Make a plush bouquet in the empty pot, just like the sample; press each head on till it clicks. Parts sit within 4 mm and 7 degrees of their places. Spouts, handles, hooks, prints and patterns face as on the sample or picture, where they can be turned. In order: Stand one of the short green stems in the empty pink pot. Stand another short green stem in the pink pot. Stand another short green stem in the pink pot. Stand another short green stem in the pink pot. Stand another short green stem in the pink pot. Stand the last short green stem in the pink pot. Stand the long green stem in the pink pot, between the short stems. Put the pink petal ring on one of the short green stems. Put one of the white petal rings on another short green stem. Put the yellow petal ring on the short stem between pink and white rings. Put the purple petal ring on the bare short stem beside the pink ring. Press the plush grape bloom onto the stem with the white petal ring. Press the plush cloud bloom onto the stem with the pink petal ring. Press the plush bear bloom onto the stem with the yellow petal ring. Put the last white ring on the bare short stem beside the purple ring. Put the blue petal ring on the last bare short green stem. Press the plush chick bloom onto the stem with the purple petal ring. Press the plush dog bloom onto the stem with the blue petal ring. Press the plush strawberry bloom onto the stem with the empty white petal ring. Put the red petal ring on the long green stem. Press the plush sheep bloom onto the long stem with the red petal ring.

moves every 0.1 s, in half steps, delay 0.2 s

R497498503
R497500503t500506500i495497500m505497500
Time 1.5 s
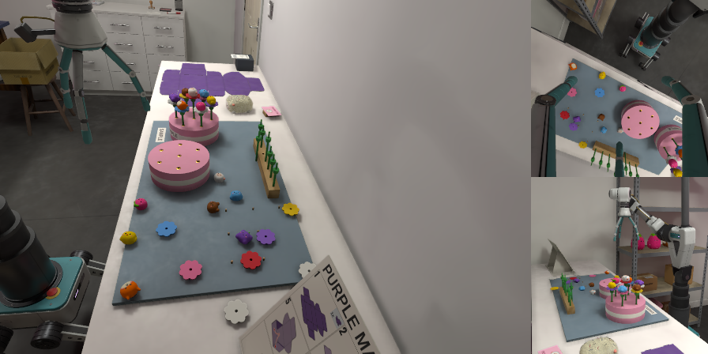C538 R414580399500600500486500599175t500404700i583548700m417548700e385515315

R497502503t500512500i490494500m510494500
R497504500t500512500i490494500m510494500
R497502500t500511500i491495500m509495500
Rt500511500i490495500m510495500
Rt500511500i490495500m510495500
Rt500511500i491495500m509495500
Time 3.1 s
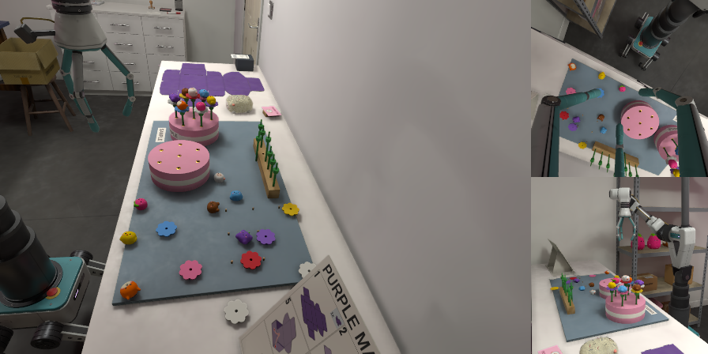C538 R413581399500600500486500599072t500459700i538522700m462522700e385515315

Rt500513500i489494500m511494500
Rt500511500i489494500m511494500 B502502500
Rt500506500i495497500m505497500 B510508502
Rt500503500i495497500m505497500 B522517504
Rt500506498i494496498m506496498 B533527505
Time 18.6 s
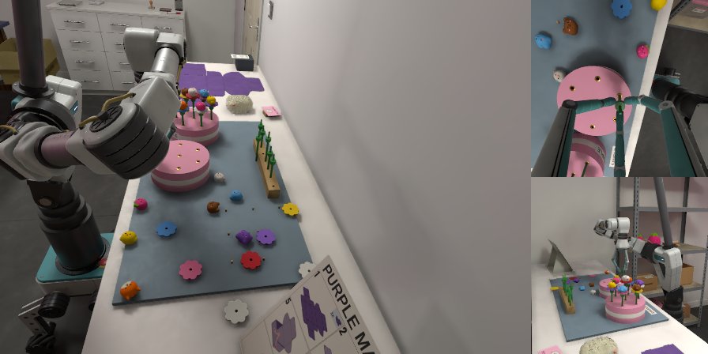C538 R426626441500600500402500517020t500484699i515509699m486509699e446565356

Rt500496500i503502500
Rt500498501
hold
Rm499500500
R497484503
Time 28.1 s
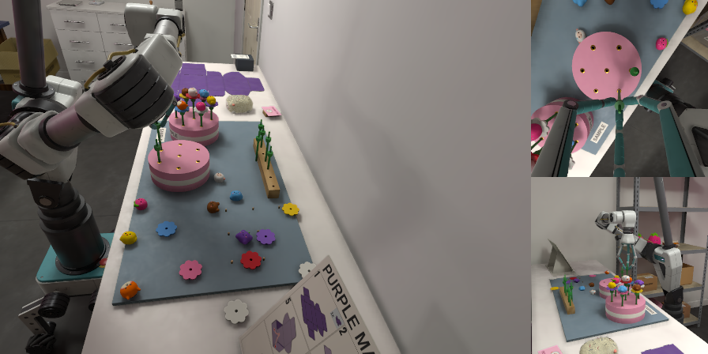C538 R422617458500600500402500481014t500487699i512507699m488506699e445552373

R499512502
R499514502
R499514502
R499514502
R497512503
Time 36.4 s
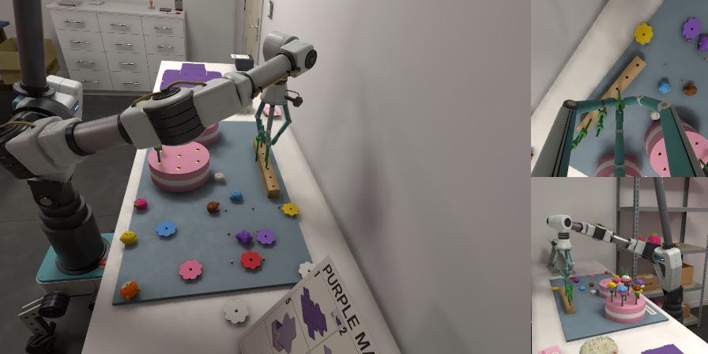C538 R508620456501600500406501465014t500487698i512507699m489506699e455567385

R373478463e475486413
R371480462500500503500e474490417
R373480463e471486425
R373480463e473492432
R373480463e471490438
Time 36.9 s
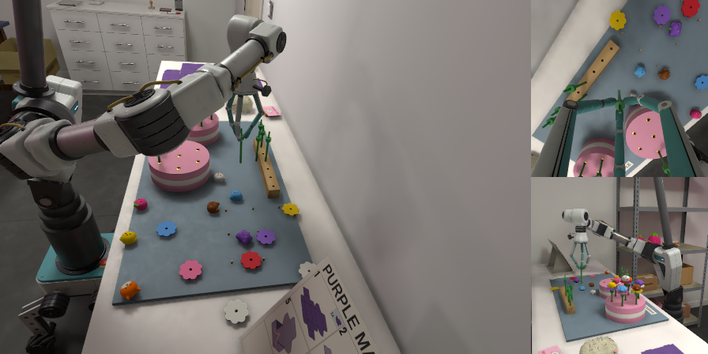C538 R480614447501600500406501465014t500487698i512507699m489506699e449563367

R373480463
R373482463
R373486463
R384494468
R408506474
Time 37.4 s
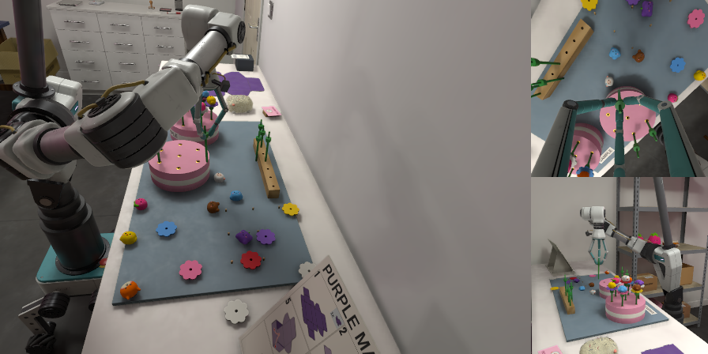C538 R457610440501600500406501465014t500487698i512507699m489506699e443561354

R439512484
hold
hold
hold
hold
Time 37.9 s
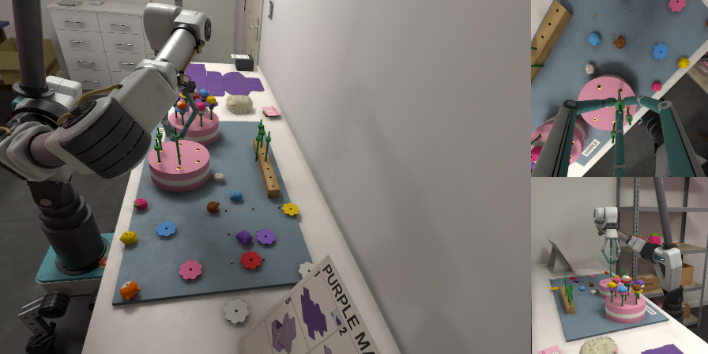C538 R442612436500600500406500465014t500487698i512507699m489506699e440561350

R497498500
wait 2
R496500502
R496504502
R494510501
R496512499
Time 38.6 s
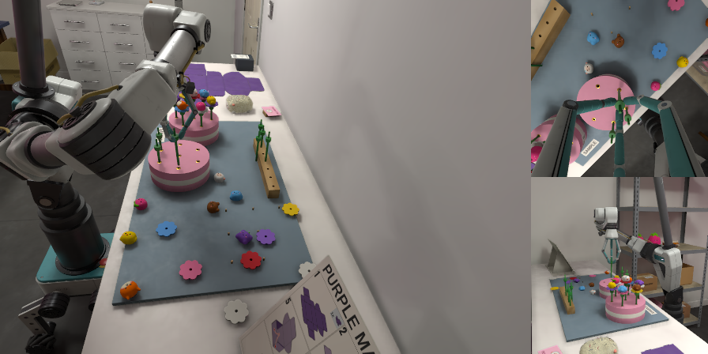C538 R442612435500600500406500465014t500487698i512507699m489506699e440561350

R497514500
R496512502
R497512503
R497512503
R497514503e498504490
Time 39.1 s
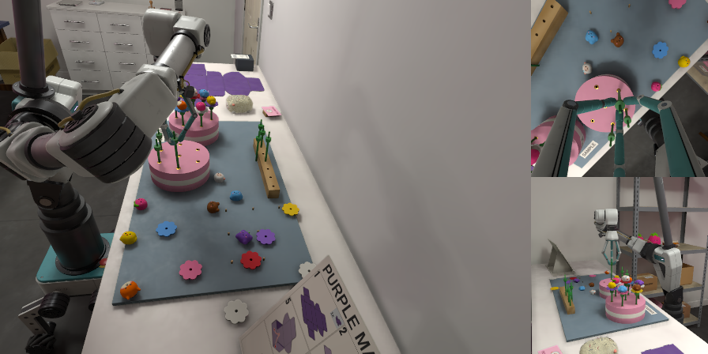C538 R441615435500600500406500465014t500487698i512507699m489506699e441563349

R497514503e498504490
R496512502e498504493
R497512500e501510493
R499514502e502512494
R499514502e502512494
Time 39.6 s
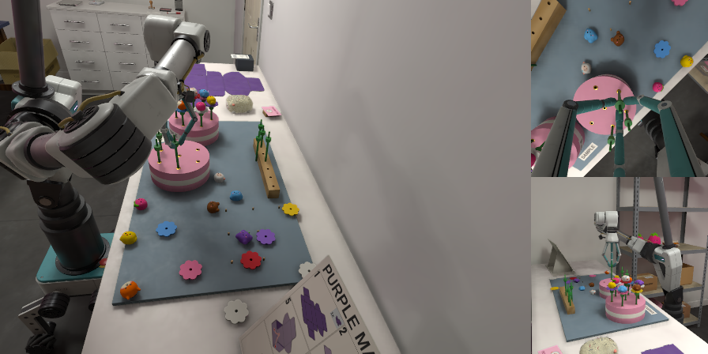C538 R441618435500600500406500465014t500487698i512507699m489506699e441563349

R497512503e503514493
R499512502e502512494
R499512502
R499512502m520490491
R497512503
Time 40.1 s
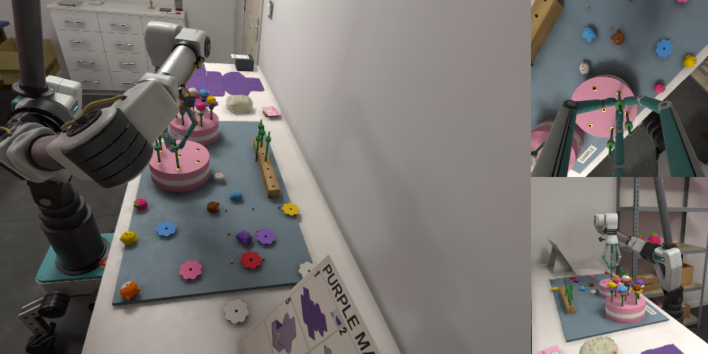C538 R441621435500600500406500465014t500487698i512507699m489506699e441565348

R497514503
R497514503i480489492m519489492
R497512503
R499512502
R499510502
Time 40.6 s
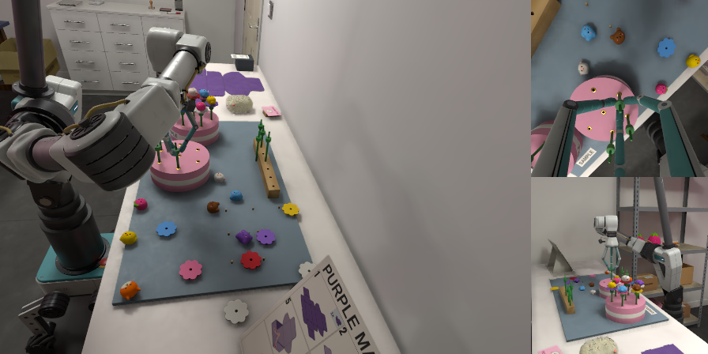C538 R441624436500600500406500465014t500487698i513507699m489507699e442566348

hold
hold
hold
Rt500511496i482491493m516491493
Rt500505499i493496498m507496498
Rt500499500i501500500m499500500
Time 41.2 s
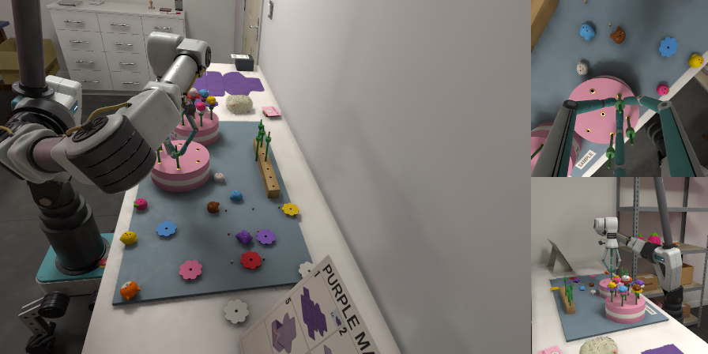C538 R442626436500600500406500465014t500487698i513507699m489507699e442567348

Rt500499500i501500500m499501500
Rt500498500i501501500m499501500
Rt500498500i501501500m499501500
Rt500496500i504502500m496502500
Rt500495500i504503500m494503500
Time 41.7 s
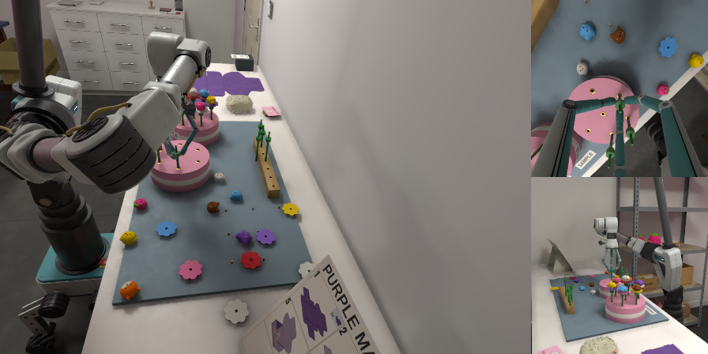C538 R442626436500600500406500465019t500484699i515508700m487508699e442567348

Rt500495501i504502500
hold
hold
Rt500499500m499500500
hold
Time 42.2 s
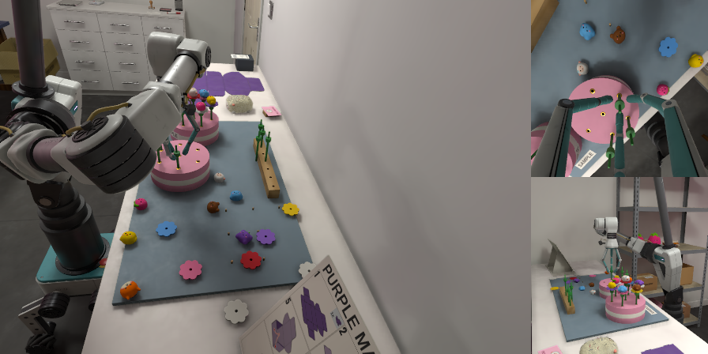C538 R442626436500600500406500465031t500478700i519511700m481511699e442567348

R497476503
R500450503
R522434520
R550434540
R581456566e525484561
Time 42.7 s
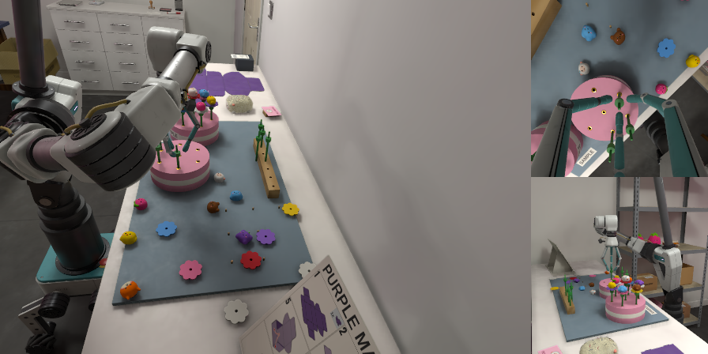C538 R442620436500600500406500465032t500478699i519511700m481511699e442564349

R602478580500502500500e531488579
R611496585
R614504588
R614508588
R616510589
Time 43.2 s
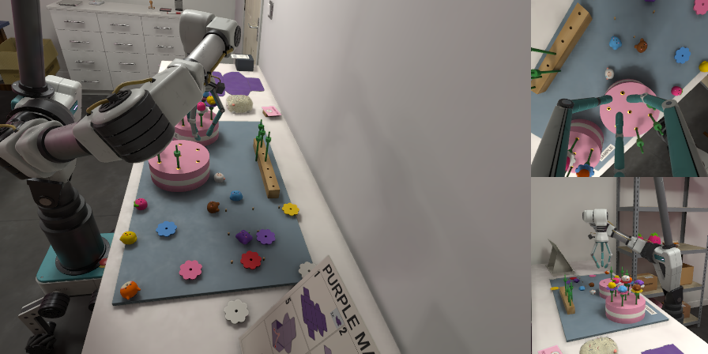C538 R463615451499600500406499466032t500478699i519511700m481511699e448562366

R616508589
R616508589
R614510588
R613514586
R596520575
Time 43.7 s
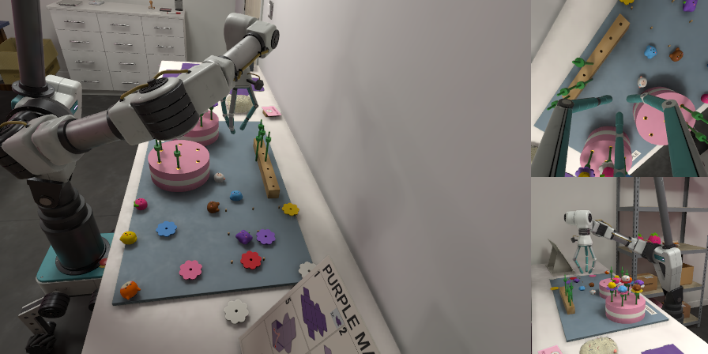C538 R490618471499600500406499466032t500478699i519511700m481511699e454564389

R576526559
R546524535
hold
hold
R499498502
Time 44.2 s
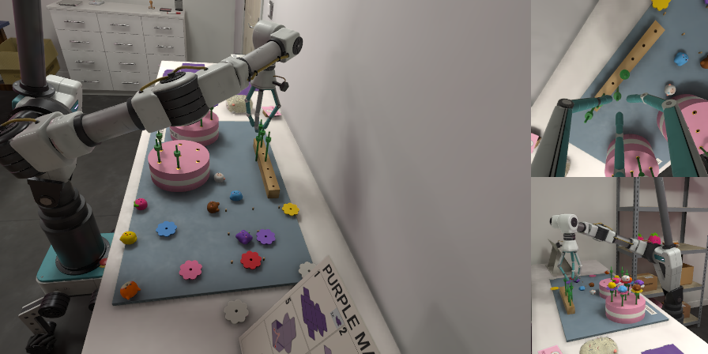C538 R503622480499600500406499466032t500478699i519511700m481511699e455569407

hold
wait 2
R497512503
R497528503
R497544503
R497550500
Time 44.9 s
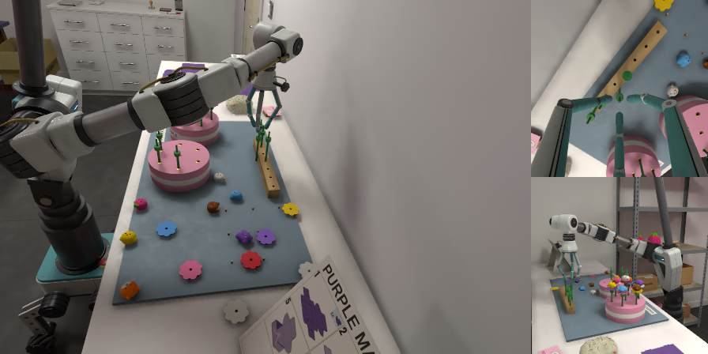C538 R503624480500600500406500466032t500478699i519511700m481511699e455570406

R496542502
R496532502
R497518500
R497508500
hold
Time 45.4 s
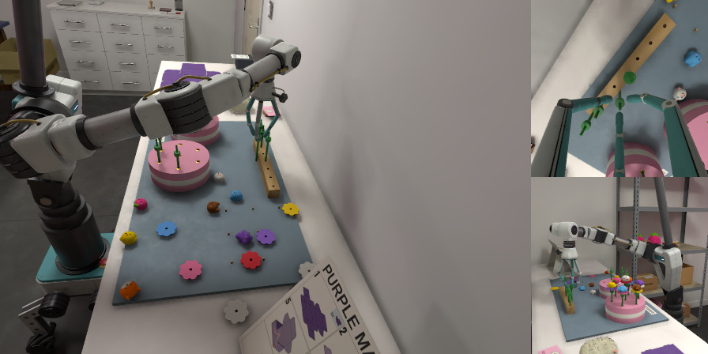C538 R503632480500600500406500466032t500478699i519511700m481511699e457574405

hold
hold
Rt500505500i495498500m504498500
Rt500510500m509495500
Rt500505500i496498500m504498500
Rt500505500i496497500m504498500
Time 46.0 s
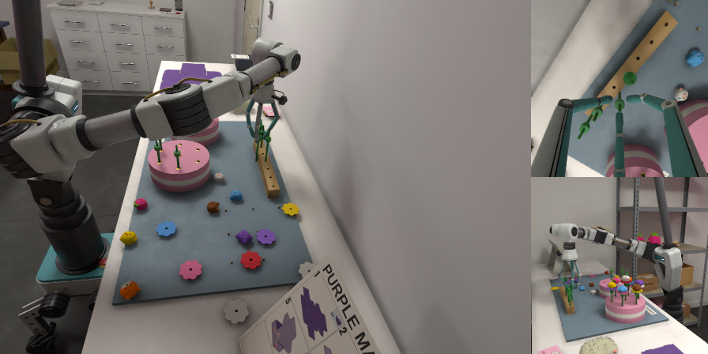C538 R503633480500600500406500466023t500483699i516510700m484509699e457574404

Rt500501500i499499500m501500500
Rt500507498i492495497m509495497
Rt500513495i485491493m516491493
Rt500516494i480488491m520488491
hold
hold
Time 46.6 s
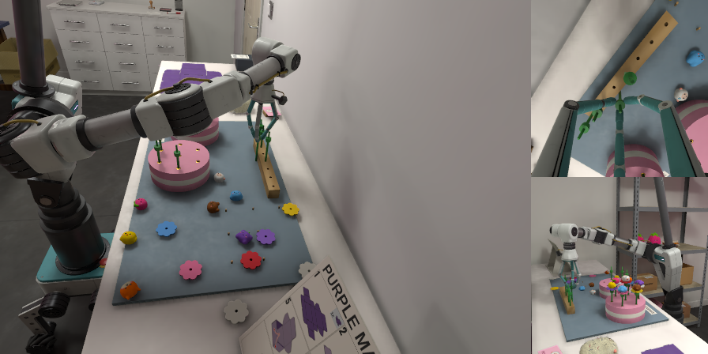C538 R503633480500600500406500466014t500488699i513508699m489507699e457574404

R499484502
R499460502
R486432499
R463412495
R431416490e485452475
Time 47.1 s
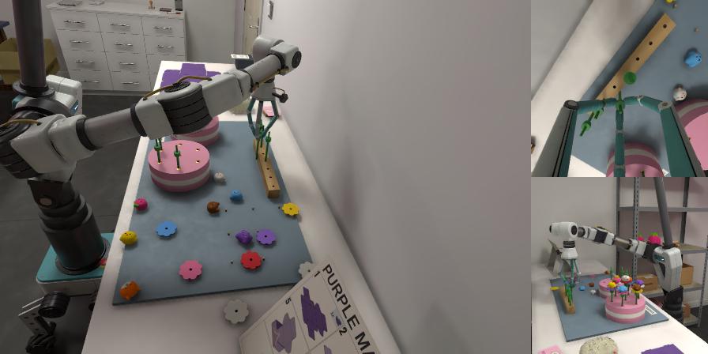C538 R503628480500600500406500466014t500488699i513507699m489507698e456571405

R399434485e486454450
R377456480
R366472478
R363476479
R358476478
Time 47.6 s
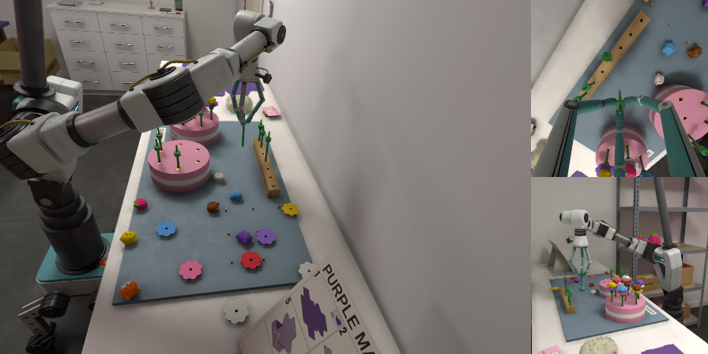C538 R481615477501600500406501466014t500488699i513507699m489507698e453562395

R360476479
R360478479499502502500
R360480479
R360482479e481472472
R374492480
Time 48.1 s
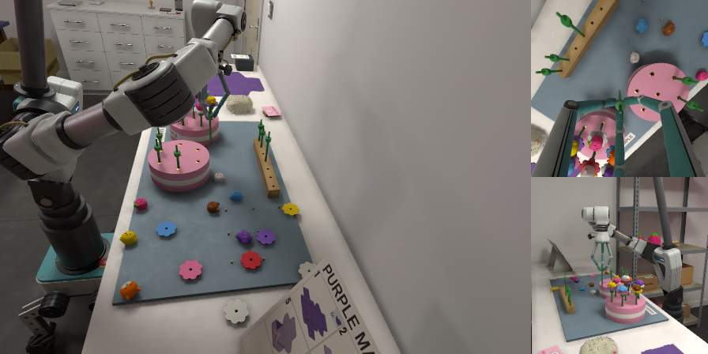C538 R455611473501600500406501466014t500488699i513507699m489507698e450557386

R399504485
R431512490
R464510497
hold
hold
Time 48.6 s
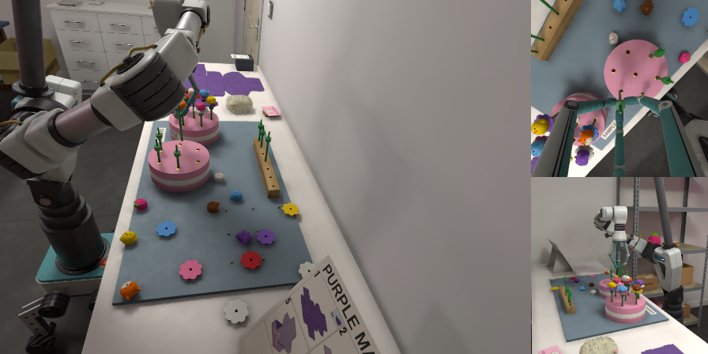C538 R435612469501600500406501466014t500488699i513507699m489507698e447553383

hold
hold
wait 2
R499502502
R499506502m519490492
R499510502
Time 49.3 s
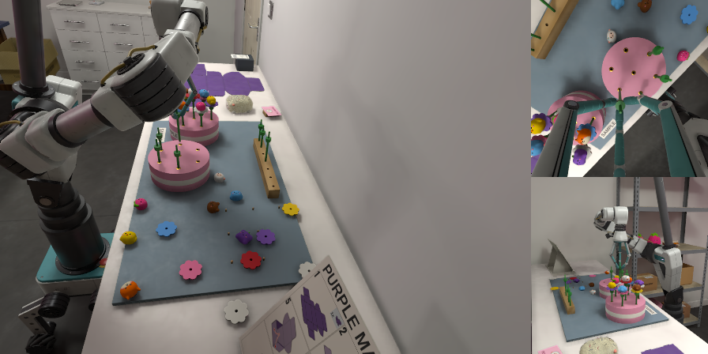C538 R435612469500600500406500466014t500488699i513507699m489507698e447553383

R499512502
R499512502
R497514503
R496514502
R496514502
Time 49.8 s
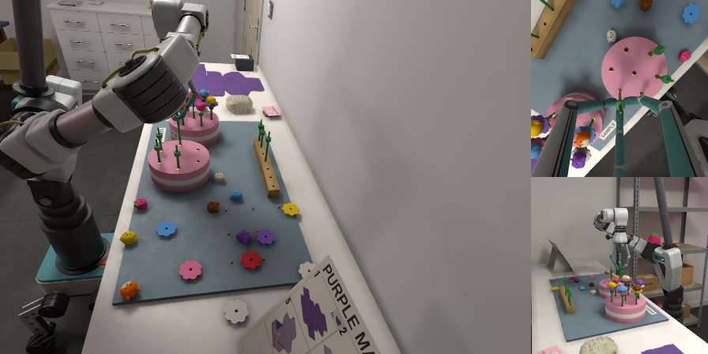C538 R436614469500600500406500466014t500488698i513507699m489507698e448555383

R497512500
R499512502
R499512502
R497514503
R496514502
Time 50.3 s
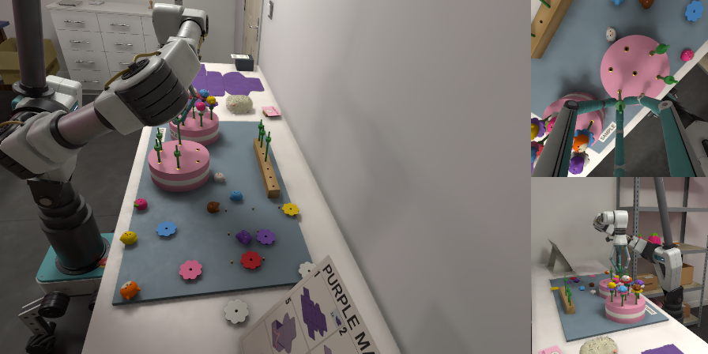C538 R435617469500600500406500466014t500488698i513507699m489507698e449556382

R496514502
R496512502
R499512502
R499512502
R499514502
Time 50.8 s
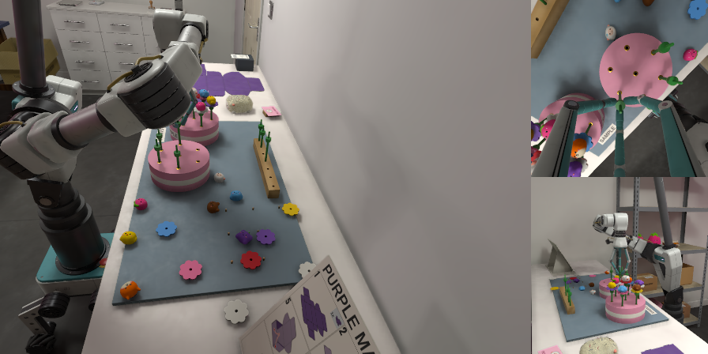C538 R435620469500600500406500466014t500488698i513507699m489507698e450557383

R497514500
R496514502
R496512502i480489492
R496512502
R499512502
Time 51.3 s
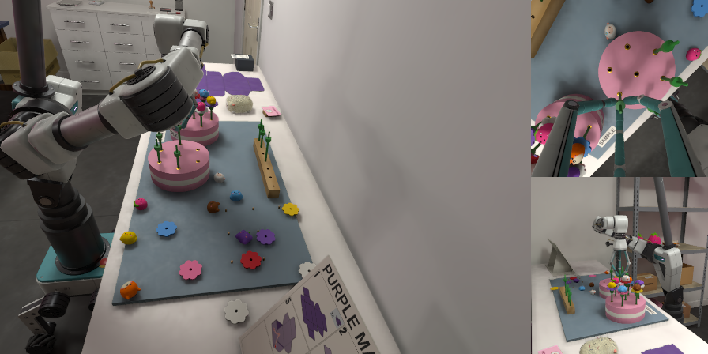C538 R435624469500600500406500466014t500488698i513508699m489507698e450559382

R499510502
R499506502
hold
hold
hold
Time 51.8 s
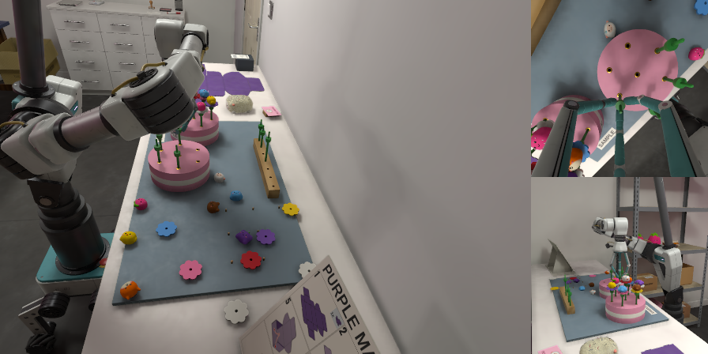C538 R435626469500600500406500466014t500488698i513508699m489507698e451560382

Rt500507498i490494497m510495497
Rt500499500i500500501m500500501
Ri501500500m499500500
Rt500498500i501501500m499500500
Rt500498500i501501499m498501499
Rt500498500i502501500
Rt500494500i505503500m495503500
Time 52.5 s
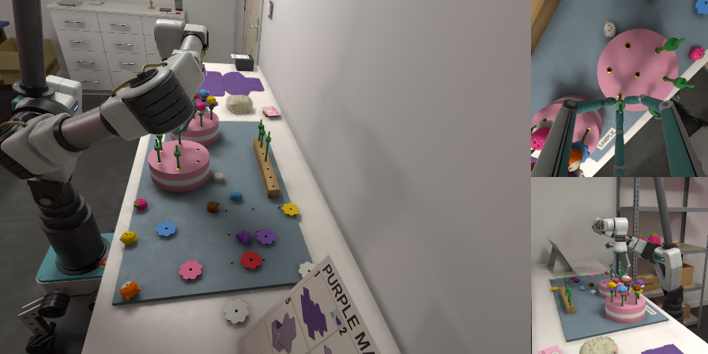C538 R435626469500600500406500466019t500485699i515509699m487508699e451560382

Rt500494500i504502500
Rm496502501
Rt500498501
hold
Rm499500500
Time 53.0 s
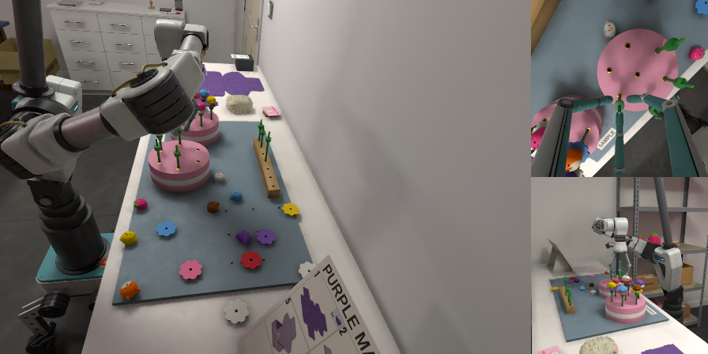C538 R435626469500600500406500466030t500479699i519511699m482511699e451560382

R496484502t500499500
R496458502
R515438507
R547432518
R587448529e499494517
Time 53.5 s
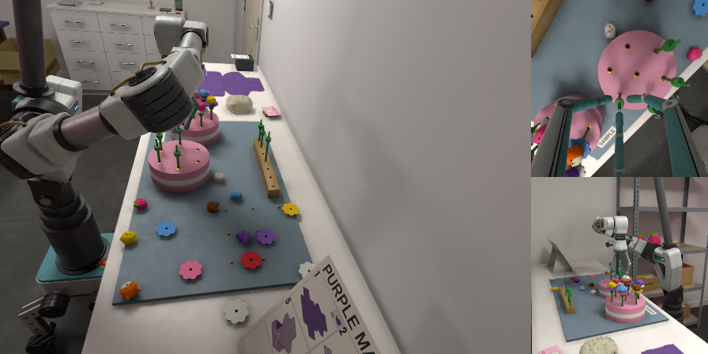C538 R436621469500600500406500466032t500477700i519511699m481511699e450558383

R615472539e508508532
R628492542e511514540
R634504544
R636508546
R634510544500498497500
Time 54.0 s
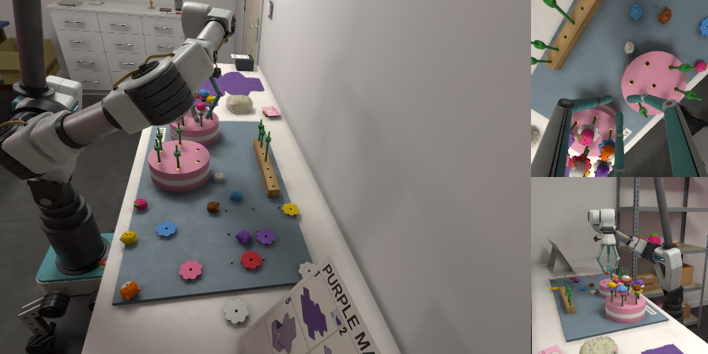C538 R458615477499600500406499466032t500477700i519511699m481511699e451558390

R637510544
R636508546
R634508544
R634512544
R622518540
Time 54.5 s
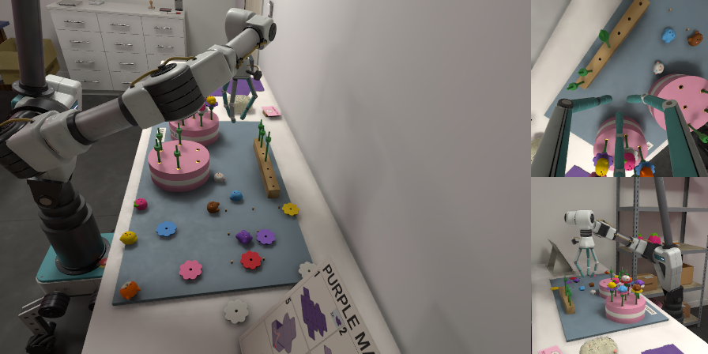C538 R490617486499600500406499466032t500477700i519511699m481511699e453564406

R597526533
R562524522
R531516512
hold
hold
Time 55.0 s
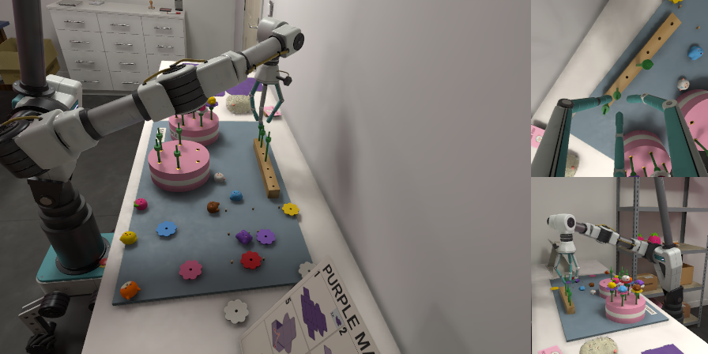C538 R506622491499600500406499466032t500477700i519511699m481511699e452571424

hold
hold
hold
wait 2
R494512501
R494528501
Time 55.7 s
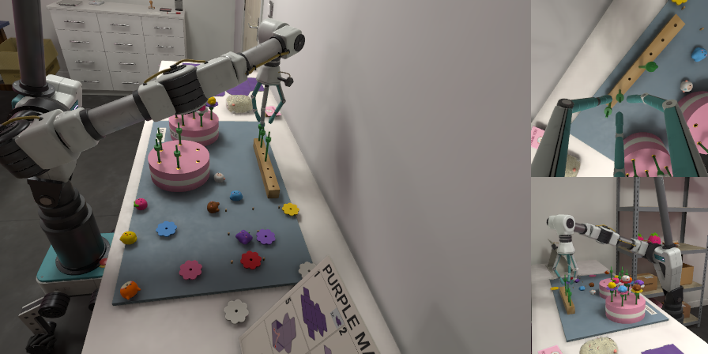C538 R507622492500600500406500466032t500477700i519511699m481511699e452571424

R494544501
R497550500
R497544500
R497534500
R496518502
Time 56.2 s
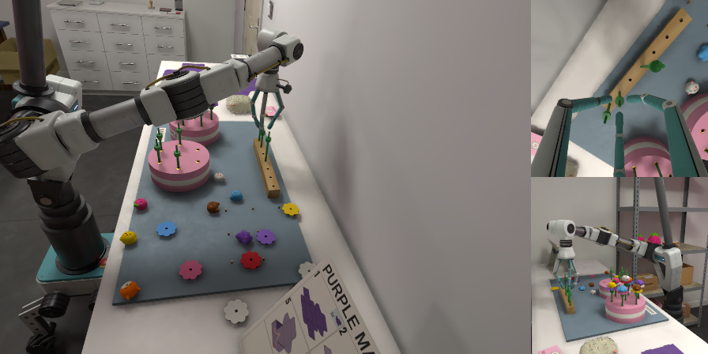C538 R507630491500600500406500466032t500477700i519511699m481511699e454574421

hold
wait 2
Rt500503500i498499500m502499500
Rt500505500i493496500m504498500
Rt500505500i492495500m504498500
Rt500505500i496498500m504498500
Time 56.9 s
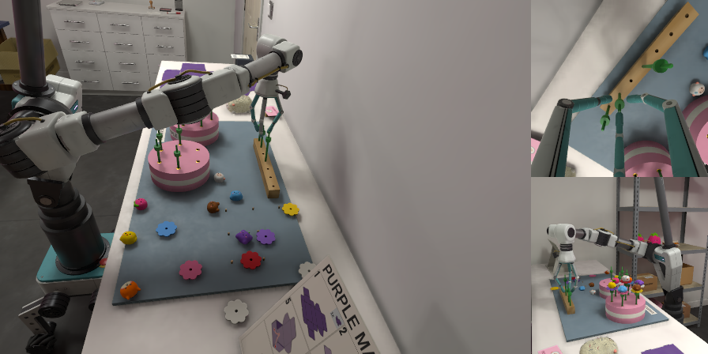C538 R507633492500600500406500466027t500480700i517510699m482510699e454575420

Rt500505500i497498500m504498500
Rt500505500m504498500
Rt500505498i493496498m507496498
Rt500510496i485491494m514491494
Rt500515494i479488491m519488491
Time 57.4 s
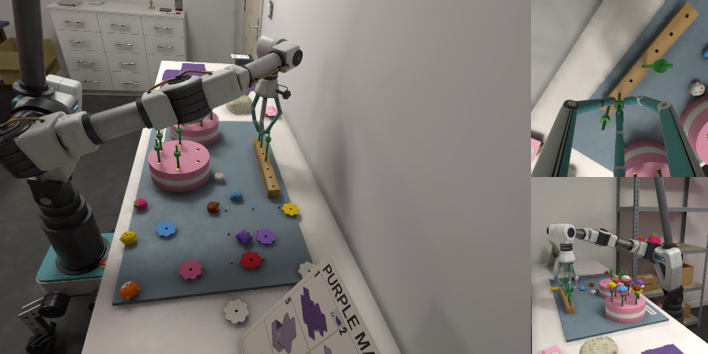C538 R507633491500600500406500466017t500485700i512507700m486508700e454575420

hold
R497494500m519489491
R497472500
R491444498
R467426486m519489492
R440424472500500500500
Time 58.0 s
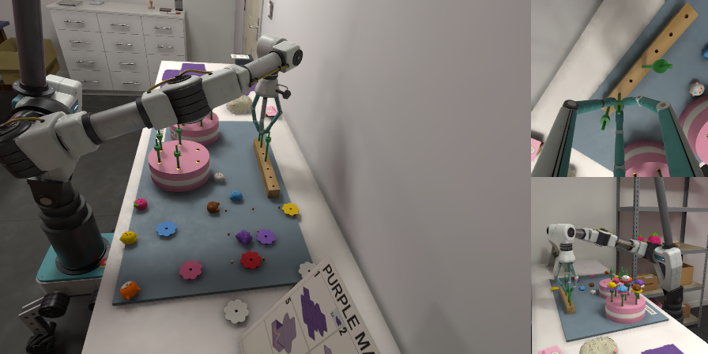C538 R507630491500600500406500466014t500487699i510506699m488507699e454573420

R409440454
R387452442
R373462438e499464383
R368464437e492464393
R368466437
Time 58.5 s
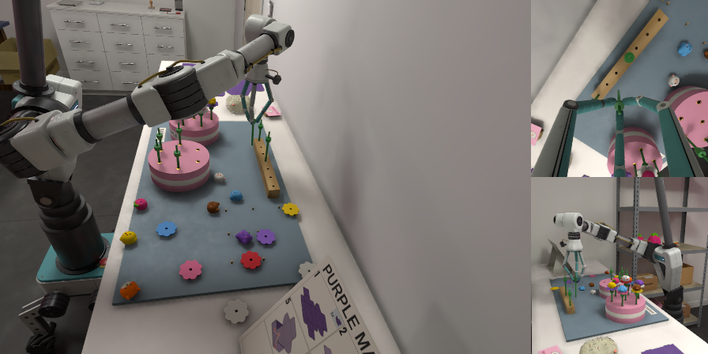C538 R492618484501600500406501466014t500487699i510506699m488508699e454564402

R368468437
R370470435
R373474438
R391488447
R415500459t500513495i479489491m519488492
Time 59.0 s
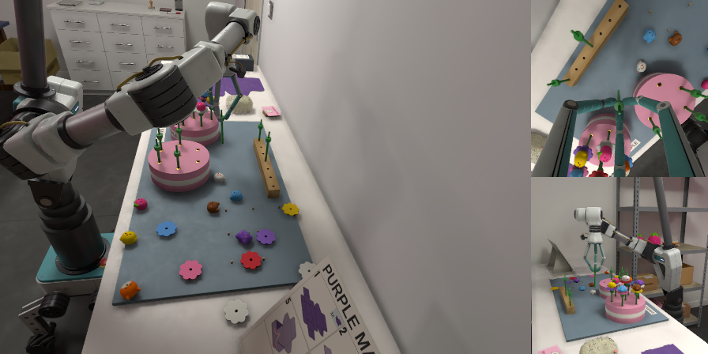C538 R463611469501600500406501466014t500487699i510506699m488508699e450558383

R446506477
hold
hold
hold
hold
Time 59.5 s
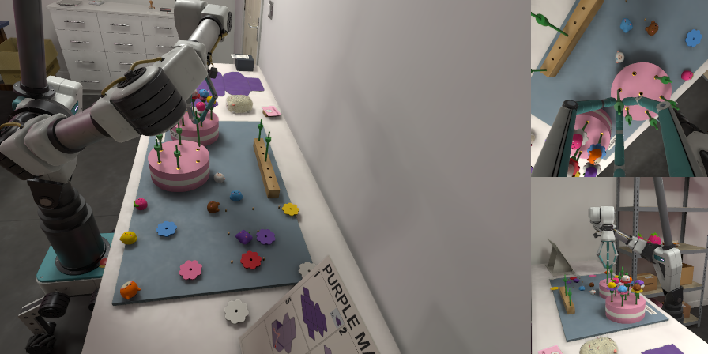C538 R451611464501600500406501466014t500487698i510506699m487507699e449557377

hold
hold
R497502500
R496506499
R494510498
R493510499
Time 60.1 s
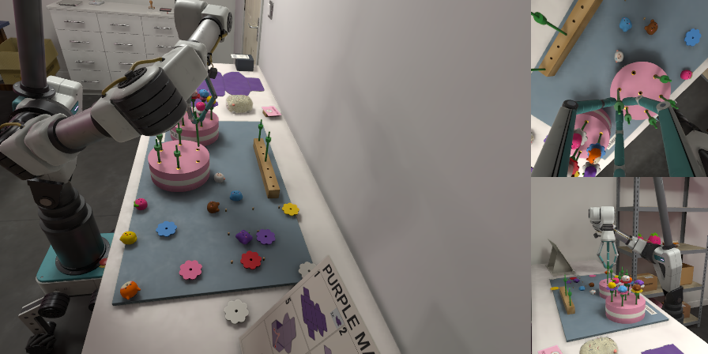C538 R451612463500600500406500466014t500487698i510506699m487507699e449558377

R493510499
R494512501
R497514500
R499514502
R499512502
